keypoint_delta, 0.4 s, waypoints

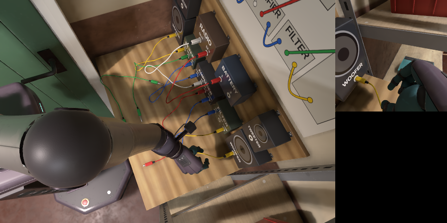R 156 754 78, 55 78 28, 44 1 -90, 11, tips 15 29 124, 15 65 125, 7 44 74, -10 40 66, -21 39 59. Base. Camera 892, 4 95 30, 100 -4 0

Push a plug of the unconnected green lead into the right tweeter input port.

R379484576506504480497504486t500500500i500500500m500500500r500500500l501500500 B500500500
